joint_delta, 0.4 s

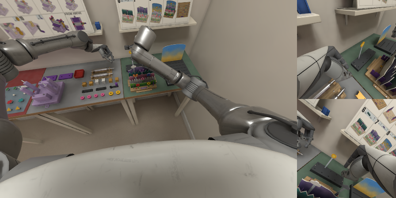R joints 50 16 -42 102 5 -89 53, 718 -11 217, 27 1 -96, 96 8 27, 4, tips 16 36 134, 17 65 136, 7 48 78, -11 44 71. L joints 74 54 -81 76 115 -37 15, 764 197 136, -25 -47 -85, -94 33 9, 4, tips 16 -36 134, 17 -65 136, 7 -47 80, -11 -44 71. Torso joints 759. Base. Camera 123 -6 621, 50 -6 -86, -11 -99 0

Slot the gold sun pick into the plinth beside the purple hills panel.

R588460452298534622536499t500500500i500500500m500499502r500500500 L502501499502500500502501t500500500i500499500m500501499r500500500 T499 B500500500
